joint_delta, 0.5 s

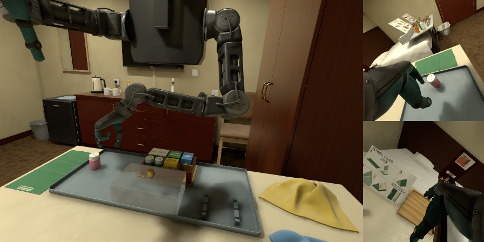R joints 90 33 -83 94 -122 79 -118, 629 -92 1212, 0 0 -100, 100 0 0, 96, tips 15 -12 123, 21 106 124, 4 106 125, -13 107 122. L joints 22 14 -70 107 22 -63 8, 316 -137 914, 0 -2 -100, -40 91 -2, 26, tips 15 -19 124, 15 -75 125, 7 -43 74, -10 -40 66. Torso joints 489. Camera 862 239 1204, -94 -18 -30, -20 98 4

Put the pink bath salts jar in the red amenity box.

R500500500500500500500500 L440377501403282469686501t500499500m500500499r500500500
